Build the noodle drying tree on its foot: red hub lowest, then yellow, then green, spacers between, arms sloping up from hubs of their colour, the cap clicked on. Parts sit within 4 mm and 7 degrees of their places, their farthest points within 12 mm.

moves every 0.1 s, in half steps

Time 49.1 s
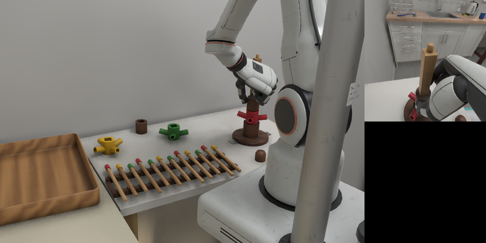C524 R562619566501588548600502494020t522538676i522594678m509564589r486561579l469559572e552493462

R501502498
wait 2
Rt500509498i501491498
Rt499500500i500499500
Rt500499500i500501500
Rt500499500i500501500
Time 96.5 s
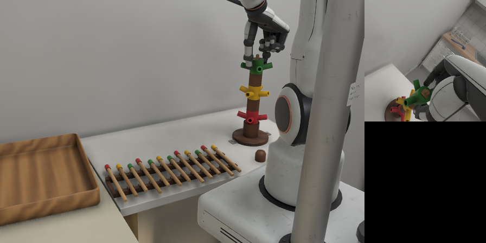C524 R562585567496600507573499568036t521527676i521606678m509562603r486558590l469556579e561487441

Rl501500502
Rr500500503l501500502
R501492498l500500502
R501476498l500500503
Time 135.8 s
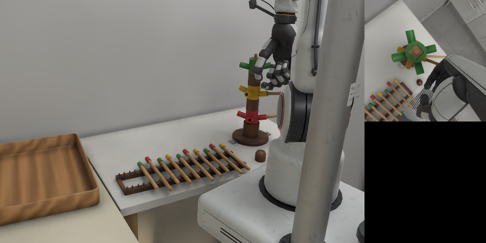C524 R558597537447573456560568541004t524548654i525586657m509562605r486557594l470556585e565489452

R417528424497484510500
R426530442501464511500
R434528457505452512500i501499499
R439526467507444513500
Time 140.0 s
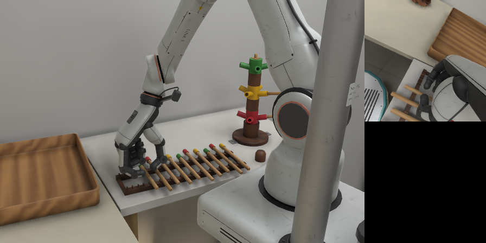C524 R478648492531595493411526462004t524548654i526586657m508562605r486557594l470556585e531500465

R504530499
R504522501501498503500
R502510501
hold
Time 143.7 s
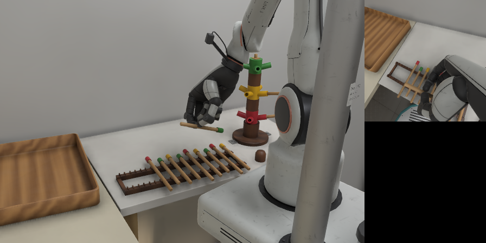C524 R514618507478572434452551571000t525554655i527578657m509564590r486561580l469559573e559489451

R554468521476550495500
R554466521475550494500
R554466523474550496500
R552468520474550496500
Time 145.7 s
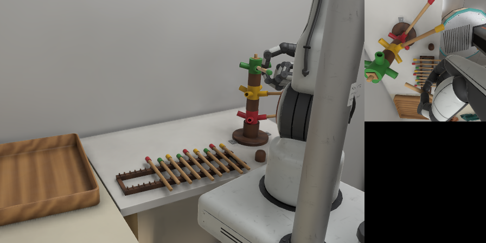C524 R559583534403518517514596478000t524554655i527578657m509564590r486561580l469559573e572488447

R502502515490510505500
R500504519495506503500
R500506521
R500504515
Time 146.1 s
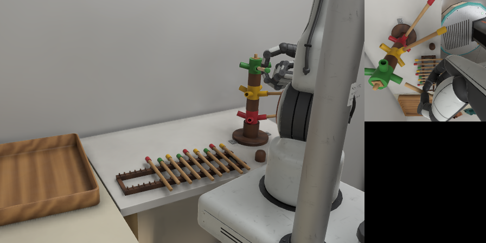C524 R559585538403517519511596474000t525554655i527578657m509564590r486561580l469559573e574489450

hold
hold
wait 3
R499498497
hold
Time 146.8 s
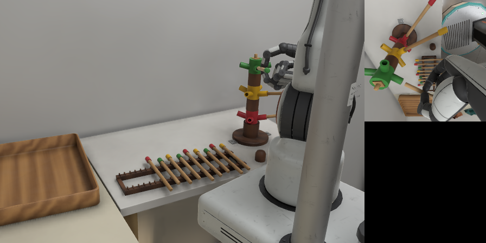C524 R559584538403517520511596474000t524554655i527578657m509564590r486561580l469559573e574489451

hold
R498500499
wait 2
R499500502496500501500
R500502506493498502500
R500504508
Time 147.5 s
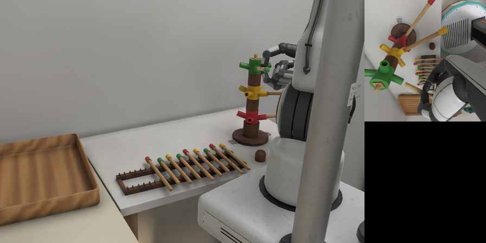C524 R559585539403517519511595472000t524554655i527578657m509564590r486561580l469559573e575490452

R500502506
R500500506
R500500506
R498502506
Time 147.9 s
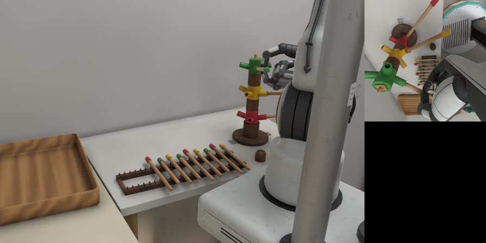C524 R559585541403516518511595471000t524554655i527578657m509564590r486561580l469559573e575491454

R498502506
R499500504500502500500
hold
hold
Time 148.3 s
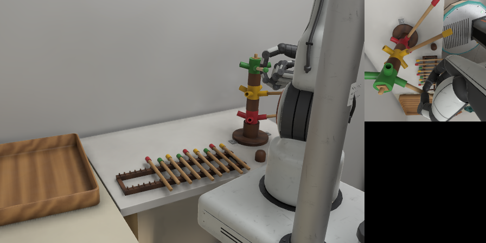C524 R559585542403516519510595471000t524554655i527578657m509564590r486561580l469559573e576491455

hold
R502502507499498502500t503510495m500500499l500500499
R504502516497498501500
R504502522
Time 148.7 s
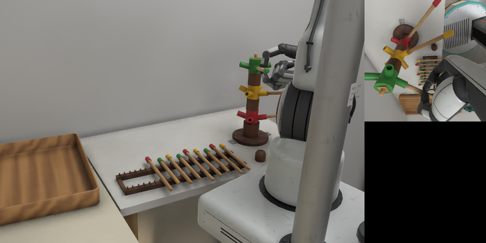C524 R560586543403516518510595470000t524554655i527578657m509564589r486561580l468559572e577492457

R504502522497500501500t503509496i501492496
R506504523497500501500i501491495
R506504521497498501500t503510496
R504502520497498501500
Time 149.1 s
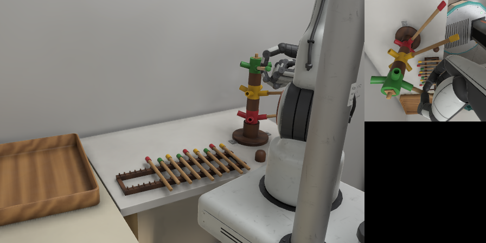C524 R561586548403515517510594469000t524554655i526578657m509564589r486561579l468559572e579494462

R503502518497500501500
R501502511
hold
hold
Rt502505498i501495498
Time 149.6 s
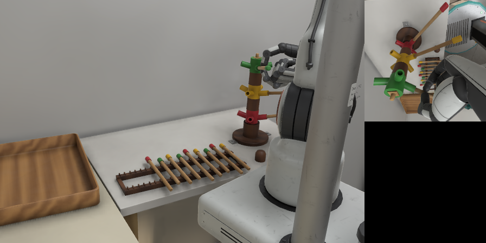C524 R561587549403515517509594468000t524554655i526578657m509564589r486561579l468559572e580495464

Rt501500500i500499500
Rt500499500i500501500
Rt500498500i500502500
Rt500497500i500503500
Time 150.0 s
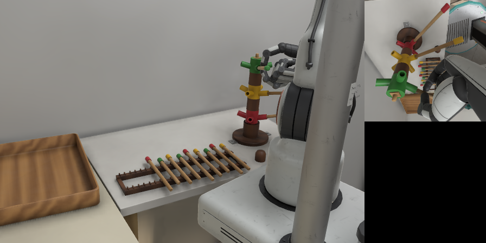C524 R561587550403515517509594468000t524552655i526580658m509564589r486561579l468559572e580495464

Rt500497500i500503500
Rt500496500i499506499m500498507r500500504l500499502
Rm500497510r500496508l501497508
Rt501498500m500499512r500498505l501498505
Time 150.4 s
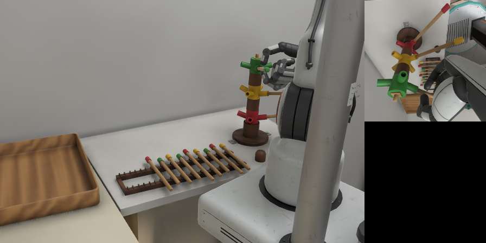C524 R561587550403515517509594468004t523548655i525586657m509561597r486559585l469557577e580495464

Rr500497508l501498508
Ri500499500m500502505r500499507l501499506
Rm500500503
Rm500500503r500500503
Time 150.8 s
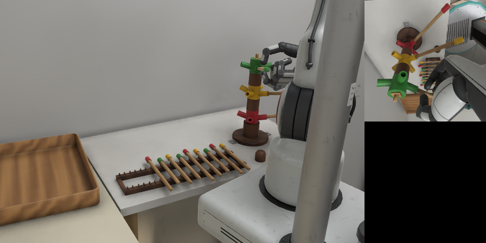C524 R561587550403515517509594468005t524548655i525586657m509562604r486557593l469555584e580495464

Rl501500501
R508496496
R522494490
R531492489503498499500
R528492490507494498500
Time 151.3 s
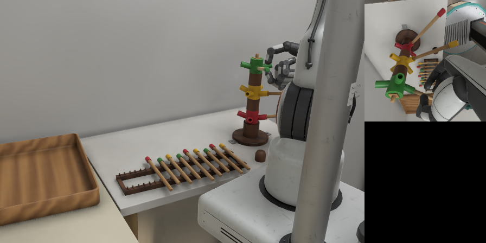C524 R566586549403515516510594468005t524548655i525586657m509562605r486557593l470555584e581495464

R517492493516488495500
R507492498528482490500
R500490500536474484500
R496486499542468479500
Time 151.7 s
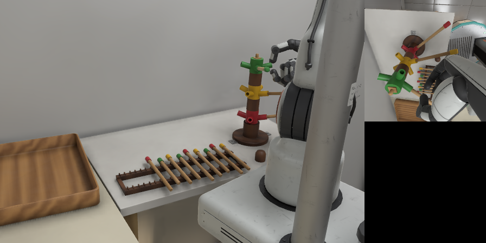C524 R568585548402520506519597489005t524548655i525586657m509562605r486557593l470555584e580494461

R494482498546466479500
R492480498546464479500
R490480499544462478500
R488478498544460478500
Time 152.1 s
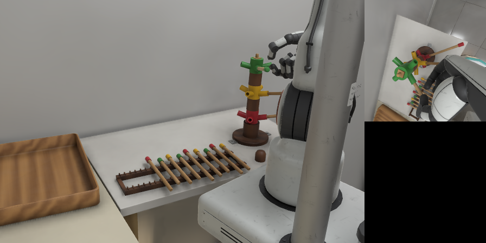C524 R567582547408537488532590529005t524548655i525586657m509562605r486557593l470555584e575490454

R487478496542460479500
R485478495542458479500
R483480495540456479500
R477482493538456478500
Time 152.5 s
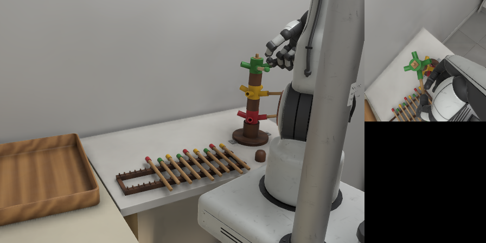C524 R565578545422557474529569566005t524548655i525586657m509562605r486557593l470555584e570488446

R473486492538454480500
R470490489535452482500
R466496487533450481500
R460500486531450480500
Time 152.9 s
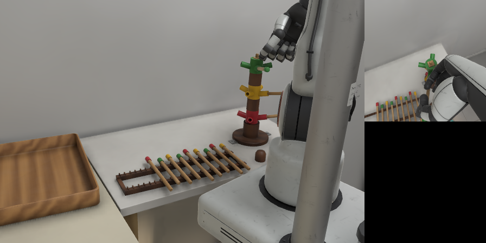C524 R560577543443575467509545589005t524548655i525586657m509562605r486557593l470555584e566487440

R457506483529448482500
R456510480526448483500
R453516477524446484500
R448522473522444484500
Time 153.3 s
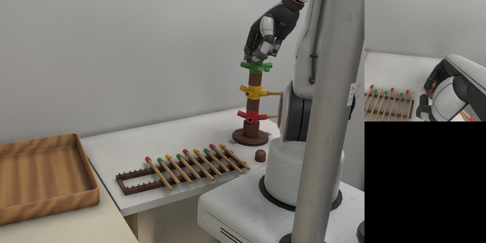C524 R551581539470589466476528593005t524548655i525586657m509562605r486557593l470555584e564486434

R437532466517442484500
R427542459515442486500
R419556452510442488500
R411568443505440491500
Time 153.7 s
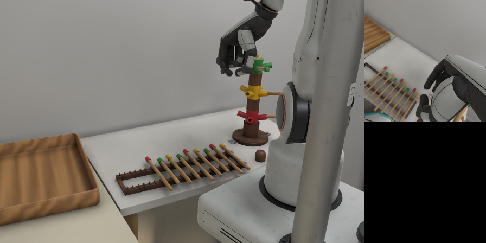C524 R537590531496595469440523576005t524548655i525586657m509562605r486557593l470555584e563486432

R406574438502440494500
R406574438501442496500
R405576435500442500500
R406576433497442501500
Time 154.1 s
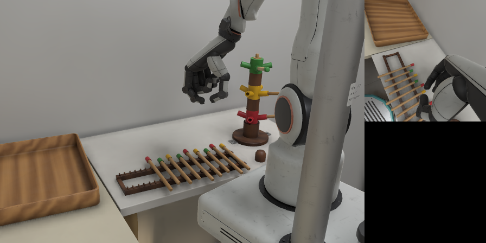C524 R517607517516595473413526541005t524548655i525586657m509562605r486557593l470555584e560487439

R409574436497442503500
R409576436498442506500
R411578437498444508500
R415576438498444508500
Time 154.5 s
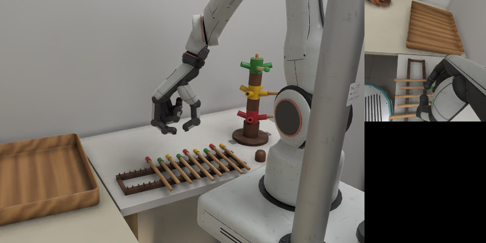C524 R498624504526595481404526499005t524548655i525586657m509562605r486557593l470555584e551490452

R429572447498448506500
R448564459501454504500
R468556475501466503500
R487550488501480503500
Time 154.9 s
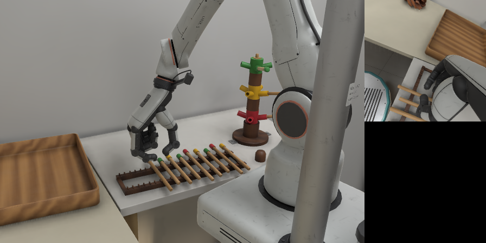C524 R485638496531595492410526465005t524548655i525586657m509562605r486557594l470555584e538496461

R497542495499492502500
R503532499499498502500
R502520501
hold
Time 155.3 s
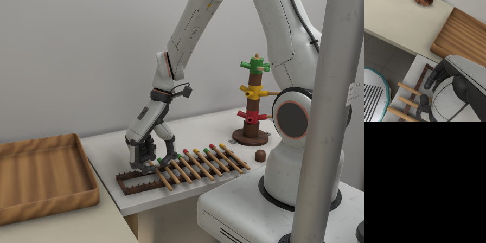C524 R485646496531595493412526461005t524548655i525586657m509562605r486557594l470555584e534499466

hold
hold
hold
hold
R504500501
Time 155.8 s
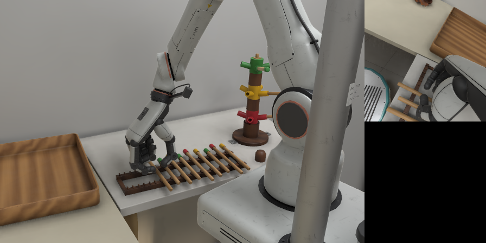C524 R485646495531595493412526461005t524548655i525586657m509562605r486557594l470555584e534499466

hold
R503498499
hold
hold
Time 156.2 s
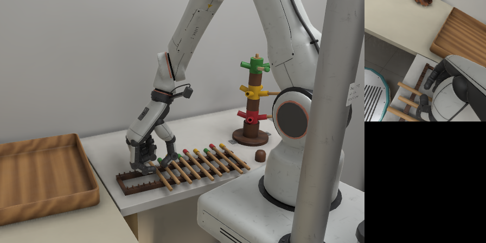C524 R485646496531595493412526461005t524548655i525586657m509562605r486557594l470555584e534499466

R504508501
R506518502
R506522500
R503518499
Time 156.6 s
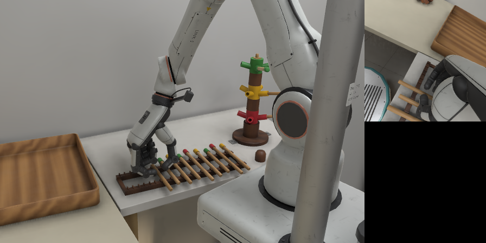C524 R486649496531595493412526461005t524548655i525586657m509562605r486557594l470555584e533500468

R501516498
R500512500
R502506501
R503502499
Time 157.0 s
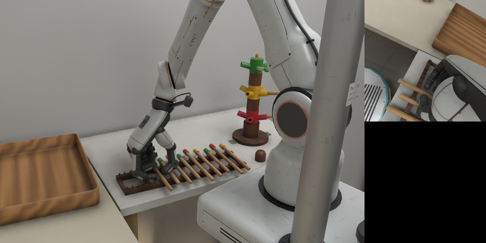C524 R485652496531595493412526461005t524548655i525586657m509562605r486557594l470555584e532502469

hold
hold
Rt500503500i501497500
Rt500505500i501495500
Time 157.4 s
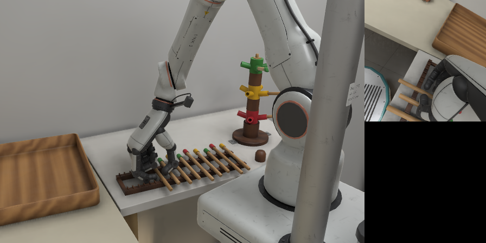C524 R486652496531595493412526461003t525549655i526584657m509562605r486557594l470555584e532502469

Ri501495500
Rt500504500i500495500
Rt500503500i500495500
Rt500503500i500494500
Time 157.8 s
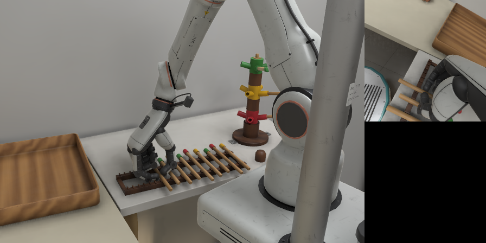C524 R486652496531595493412526461000t524553655i526579658m509562605r486557594l470555584e532502469

Rt500501498i500498498
Rt501504496i501495496m500500497r500500497l500501497
Rt501506495i502494495m500499495r500500496l501500496
Rt501504498i501496498r500500496l501501496
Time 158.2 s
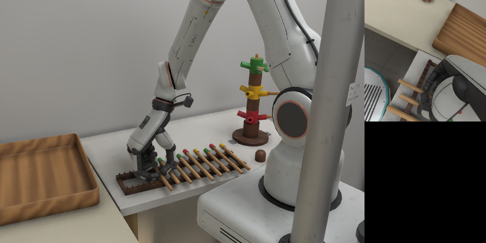C524 R486652496531595493412526461000t525553654i527578656m509561601r486557590l470556581e532502469

Rt501506498i501495498m500500495r500500496l501501496
Rt500507498i500494498m500500495r500500496
Rt500507497i501493497r499500496l500501497
Rt500508496m500500496r499501496l500501497
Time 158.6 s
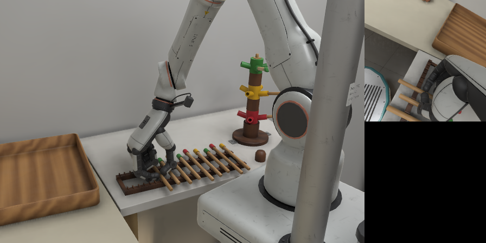C524 R486652496531595493412526461000t525553654i526578657m509561596r486557586l470557577e532501469

R502496501t501509496i502491496m500500496r500501496l500501497
R502484501
R502470501i501491495m500501497r500501497l500501497
R504468501499498502500
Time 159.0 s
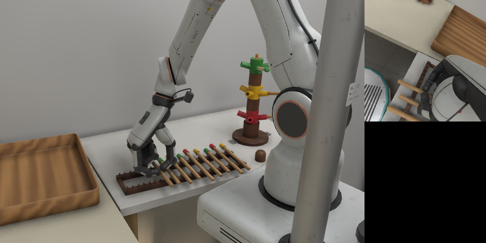C524 R486648496530595493412525461000t525553655i526578657m509562591r486558581l469559574e533500467

R505472504497498501500m500502498r499502498l500501498
R511480518499496502500
R518482537504492501500
R528484557510488501500m500501499r500502499
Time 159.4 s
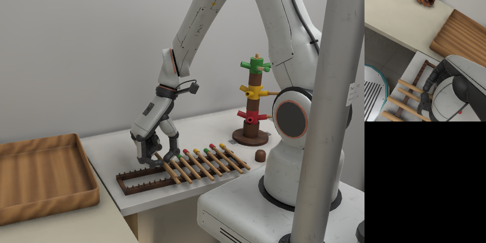C524 R488644502529596496413525457000t525553655i526578657m509564590r486560580l469559572e536499467

R534484571515486498500
R540484579520484498500
R540484586522482496500
R544482589523482494500
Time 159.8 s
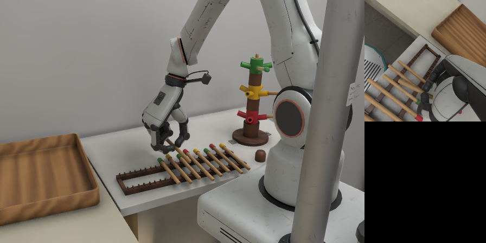C524 R497640521529595514419532451000t525553655i526578657m509564589r486561580l469559572e540498468

R543480591523482494500
R544480589523480493500
R546480589523480493500
R546480589523482493500
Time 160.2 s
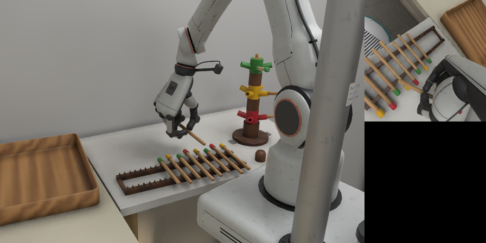C524 R507636542530590533428544446000t525553655i526578657m509564589r486561580l469559572e543498470

R546480589522482490500
R544480587522480490500
R543478591522480490500
R544478587522480490500
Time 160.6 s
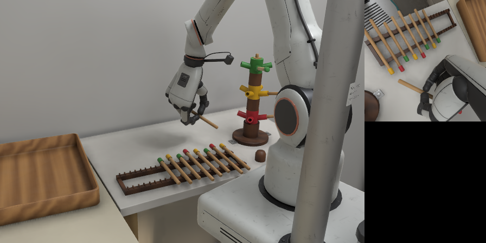C524 R516631562530581550439556444000t525553655i526578657m509564589r486561580l469559572e545500474

R543478584521480488500
R540480575516480488500
R533484563514480490500
R524490539509480492500
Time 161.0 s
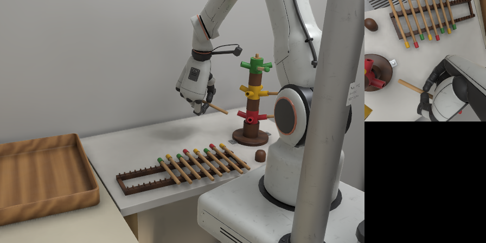C524 R524627579527573563452566442000t525553655i526578657m509564589r486561580l469559572e546502478

R516494517502480492500
R513498504499486496500
R514502496499492497500
R517502493
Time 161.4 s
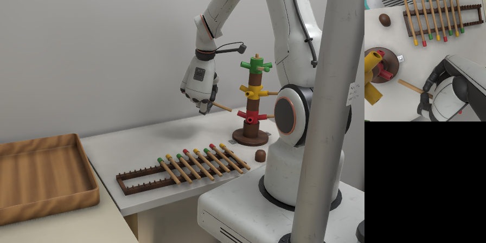C524 R527627580523573564460567438000t525553655i526578657m509564589r486561580l469559572e547502478

R519502491
R514502494
hold
hold
hold
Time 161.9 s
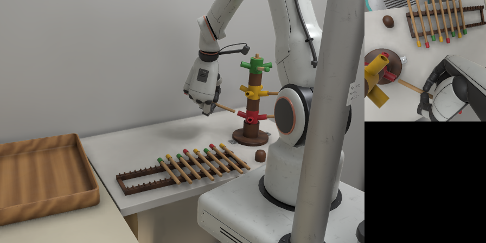C524 R529628579523573564460567438000t525553655i526578657m509564589r486561580l469559572e548502478

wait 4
R503500497
R508502496498500499500
R510502495
R508500496
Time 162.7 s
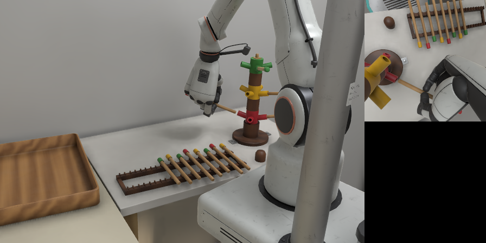C524 R531629579523573564460567437000t525553655i526578657m509564589r486561580l469559572e548502478

R508500496
R508500496
R510500495
R508500494
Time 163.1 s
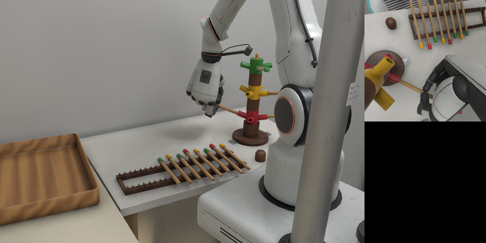C524 R532629578523573564460567437000t525553655i526578657m509564589r486561580l469559572e549502478

R506500495
hold
hold
R497498501
R491496503
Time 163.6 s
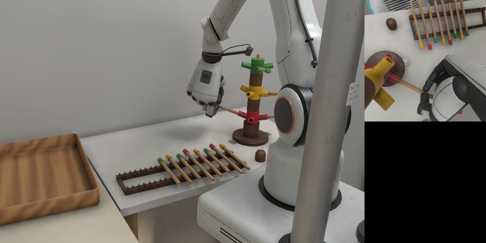C524 R532629578523573564460567437000t524553655i526577657m509564589r486561580l469559572e549502478

R486494504
R487494502
hold
hold
